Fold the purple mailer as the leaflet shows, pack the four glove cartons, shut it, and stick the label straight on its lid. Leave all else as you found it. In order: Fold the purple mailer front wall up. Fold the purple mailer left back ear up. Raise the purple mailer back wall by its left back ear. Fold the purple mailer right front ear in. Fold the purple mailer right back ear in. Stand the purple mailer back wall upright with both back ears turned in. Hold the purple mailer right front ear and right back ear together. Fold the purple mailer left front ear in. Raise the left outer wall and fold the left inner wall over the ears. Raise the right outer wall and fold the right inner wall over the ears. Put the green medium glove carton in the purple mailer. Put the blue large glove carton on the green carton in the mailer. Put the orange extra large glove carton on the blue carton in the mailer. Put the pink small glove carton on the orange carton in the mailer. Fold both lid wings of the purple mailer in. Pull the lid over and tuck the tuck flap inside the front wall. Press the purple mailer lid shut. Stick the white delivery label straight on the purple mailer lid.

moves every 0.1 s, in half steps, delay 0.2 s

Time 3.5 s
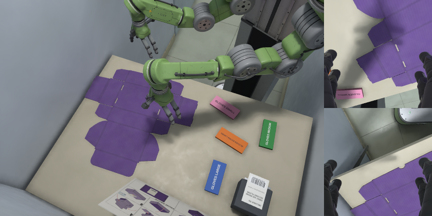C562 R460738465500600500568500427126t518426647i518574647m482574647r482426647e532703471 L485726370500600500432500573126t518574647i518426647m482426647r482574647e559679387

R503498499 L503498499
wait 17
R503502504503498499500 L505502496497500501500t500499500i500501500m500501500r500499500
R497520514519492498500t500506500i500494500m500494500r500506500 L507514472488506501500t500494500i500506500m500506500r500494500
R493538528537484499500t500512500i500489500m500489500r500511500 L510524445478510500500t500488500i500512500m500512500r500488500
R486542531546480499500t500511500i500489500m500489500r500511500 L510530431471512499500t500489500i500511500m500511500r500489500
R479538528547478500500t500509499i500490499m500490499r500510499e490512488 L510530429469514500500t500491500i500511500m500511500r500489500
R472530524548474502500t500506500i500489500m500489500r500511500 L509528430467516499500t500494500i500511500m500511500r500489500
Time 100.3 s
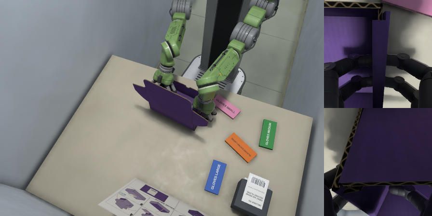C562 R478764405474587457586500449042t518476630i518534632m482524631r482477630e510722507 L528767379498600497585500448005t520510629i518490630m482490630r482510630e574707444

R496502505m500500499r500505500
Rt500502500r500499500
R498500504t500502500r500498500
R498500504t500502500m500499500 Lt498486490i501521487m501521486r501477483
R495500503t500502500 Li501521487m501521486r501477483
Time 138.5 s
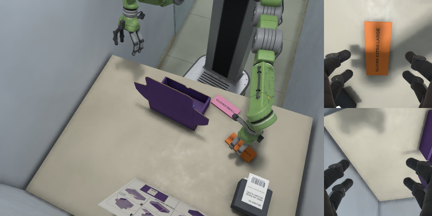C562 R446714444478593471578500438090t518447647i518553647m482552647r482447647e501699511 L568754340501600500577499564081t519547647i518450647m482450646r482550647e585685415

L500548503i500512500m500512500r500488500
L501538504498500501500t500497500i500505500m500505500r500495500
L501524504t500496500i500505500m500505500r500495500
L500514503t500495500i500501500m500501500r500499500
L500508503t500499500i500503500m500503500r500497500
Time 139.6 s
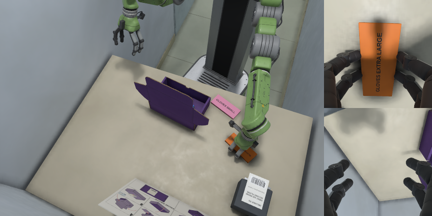C562 R446714444478593471578500438090t518447647i518553647m482552647r482447647e501699511 L567768340500600500577500564052t519535646i518467646m482467646r482535646e585692414

Le500536500
Le500536500
Le500536500
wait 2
L494480512500508500500e499508511
L485454527500516500500
L474440541500526500500
L465442556500538500500
L453448570500550500500
L445454579503556500500
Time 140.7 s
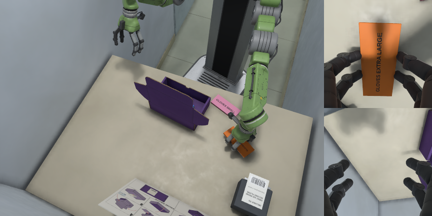C562 R446714444478593472578500438090t518447647i518553647m482552647r482447647e501699511 L563759346500600500585500552052t519535646i518467646m482467646r482535646e585693420

L440456583503558500500
L440458583503560500500
L442464578502564499500
L443470573502566499500
L441478567503568500500
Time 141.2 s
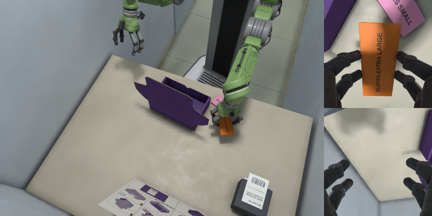C562 R446714444478593472578500438090t518447647i518553647m482552647r482447647e501699511 L549748367500600499600500502052t519535646i518467646m482467646r482535646e582692435

L440484560501570502500
L442492556501572502500
L442496553503572500500
L443498550503572500500
L443498547500572500500
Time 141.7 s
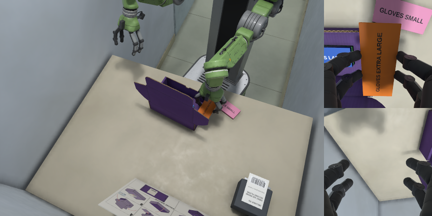C562 R446714444478593471578500438090t518447647i518553647m482552647r482447647e501699511 L533744383500600500580500441052t519535646i518467646m482467646r482535646e579693444

L444498542500572500500
L449498535500572500500
L450496524501572502500
L451494515501572502500
L455494507501572502500
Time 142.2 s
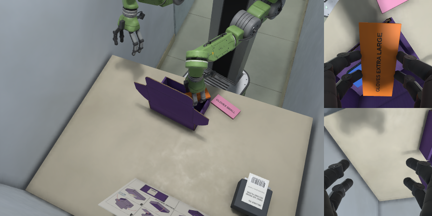C562 R446714444478593471578500438090t518447647i518553647m482552647r482447647e501699511 L518744394501600500525500403052t519535646i518467646m482467646r482535646e573695447

L456494502500572503500
L458494498498572501500
L460492498498568501500
Re499498498 L477494500500542500500e477506487
hold
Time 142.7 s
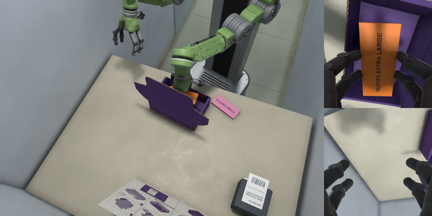C562 R446714444478593471578500438090t518447647i518553647m482552647r482447647e501699511 L505742395500600500458500409052t519535646i518467646m482467646r482535646e564695444

L501498502
hold
L503504500
L503536500
L501566502
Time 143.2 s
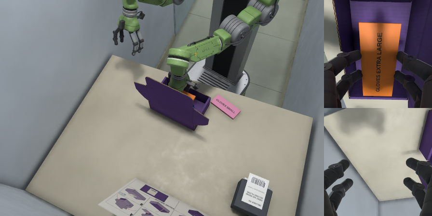C562 R446714444478593471578500438090t518447647i518553647m482552647r482447647e501699511 L503742395500600500447500415052t519535646i518467646m482467646r482535646e561696442

L501572502
L501560502
L503546500
L501530502
L501514502
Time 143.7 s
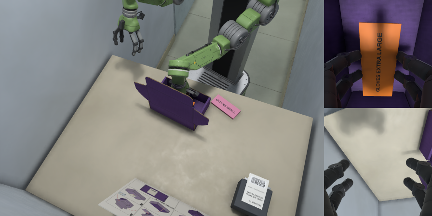C562 R446714444478593471578500438090t518447647i518553647m482552647r482447647e501699511 L503758395501600501448501415052t519535646i518467646m482467646r482535646e562704443

L501504502
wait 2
Lt500495499i500507499m500508499r500492499
Lt500499500i500501500m500501500r500499500
Lt500501500i500499500m500499500r500501500
Lt500502500i500499500m500499500r500501500
Lt500502500i500498500m500498500r500502500
Lt500503500i500498500m500498500r500502500
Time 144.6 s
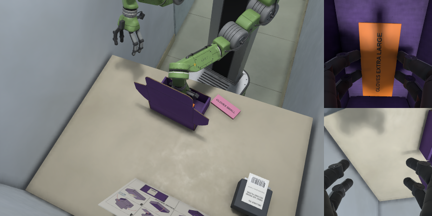C562 R446714444478593471578500438090t518447647i518553647m482552647r482447647e501699511 L503761394500600500448500415056t519537646i518465646m482465646r482537646e562706443

Lt500508500i500491500m500490500r500509500
Lt500513500i500486500m500486500r500513500
Lt500512500i500485500m500485500r500513500
hold
hold
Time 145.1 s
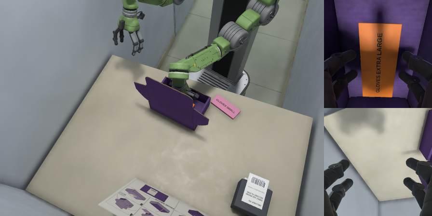C562 R446714444478593471578500438090t518447647i518553647m482552647r482447647e501699511 L503761394501600500448500415078t519548647i518454647m482454647r482547647e562706443

hold
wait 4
L501494502
L501484502
L501472502
L501456502
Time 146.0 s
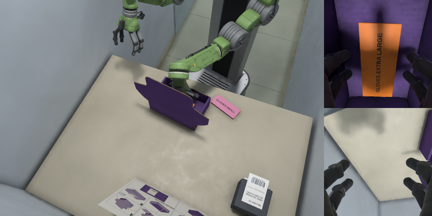C562 R446714444478593471578500438090t518447647i518553647m482552647r482447647e501699511 L503761394500600500448500415089t519553646i518447646m482447647r482553646e562706443

L504442505500502500500
L505432509500504500500
L509434518498512501500
L513440530498522501500
L520454548498534501500
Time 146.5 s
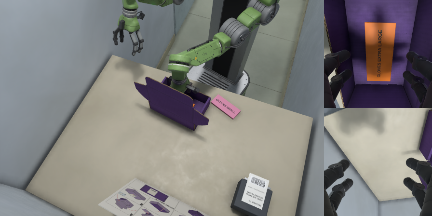C562 R446714444478593471578500438090t518447647i518553647m482552647r482447647e501699511 L503748395500600500446500416089t519553646i518447646m482447646r482553646e562700443

L527472567498546501500
L525486561497542500500
L515494532e518498519
L503500508500506500500e502492503
hold
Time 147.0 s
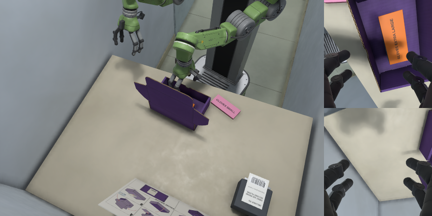C562 R446714444478593471578500438090t518447647i518553647m482552647r482447647e501699511 L508738408498600497423497436089t519553646i518447646m482447646r482553646e569699452

hold
hold
hold
hold
R505496503 L505498503
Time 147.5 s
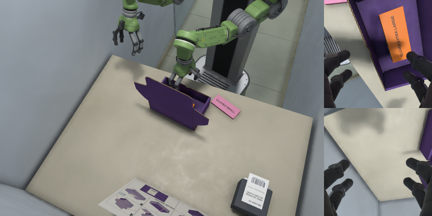C562 R446714444478593471578500438090t518447647i518553647m482552647r482447647e501698511 L508738409498600497421497438089t519553646i518447646m482447646r482553646e570698453

L506500501
hold
hold
hold
B500500501
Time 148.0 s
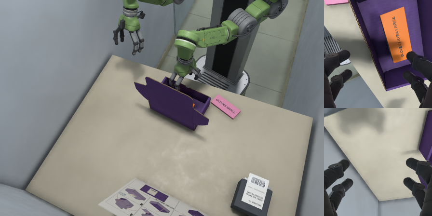C562 R446714444478593471578500438090t518447647i518553647m482552647r482447647e502698511 L509738409498600497421497438089t519553646i518447646m482447646r482553646e570698453

B499504511
B498510528
B497514541
B497514542
B497511531
hold
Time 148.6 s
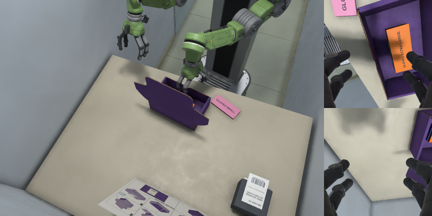C562 R454714434480593470583499444090t518447647i518553647m482552647r482447647e506698505 L519738403499600497426497433089t519553646i518447646m482447646r482553646e578698452

hold
hold
hold
hold
hold
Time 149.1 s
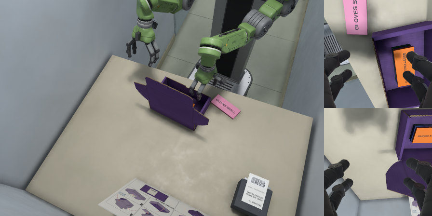C562 R463714427482593469586500448090t518447647i518553647m482552647r482447647e509698500 L529738399498600497430497429089t519553646i518447646m482447646r482553646e585698451

L507498500
hold
hold
hold
L538512498501502502500
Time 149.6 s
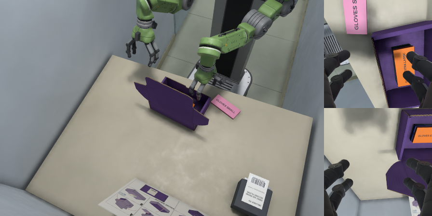C562 R463714426482593469586500448090t518447647i518553647m482552647r482447647e509698500 L529738399498600497430497429089t519553646i518447646m482447646r482553646e585698451

L578524493503504505500
L591530485505502504500
L589532477504500500500
L586538472503498493500
L576538471499498491500
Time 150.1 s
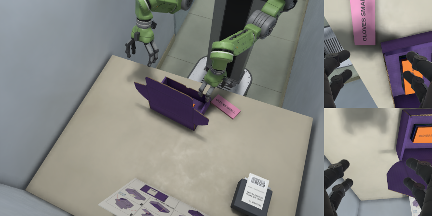C562 R463714427482593469586499448090t518447647i518553647m482552647r482447647e509698500 L541742397496600499429496430089t519553646i518447646m482447646r482553646e593702454

L545524482499498494500
L517508497
hold
L501498502
L500502500t500494500i500503500m500503500r500497500
